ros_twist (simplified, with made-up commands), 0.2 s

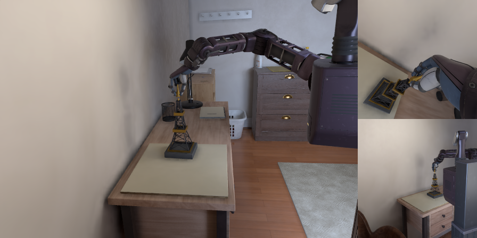R 618 -115 274, 4 0 -100, 99 10 4, 10, tips 13 28 104, 21 49 105, 5 51 105, -8 35 47, -18 35 43. Base. Camera 176 865 529, 39 -86 -32, -92 -40 -5

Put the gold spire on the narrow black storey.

twist: {linear: {x: 0.003, y: 0.000, z: -0.022}, angular: {x: 0.00, y: 0.00, z: 0.00}}
gripper: {position: 0.000}
thumb: {thumb_x: 0.000, thumb_y: 0.000, thumb_z: 0.000}
index: {index_x: 0.000, index_y: 0.000, index_z: 0.000}
middle: {middle_x: 0.000, middle_y: 0.000, middle_z: 0.000}
ring: {ring_x: 0.000, ring_y: 0.000, ring_z: 0.000}
little: {little_x: 0.000, little_y: 0.000, little_z: 0.000}
cmd_vel: {linear: {x: 0.000, y: 0.000}, angular: {z: 0.00}}
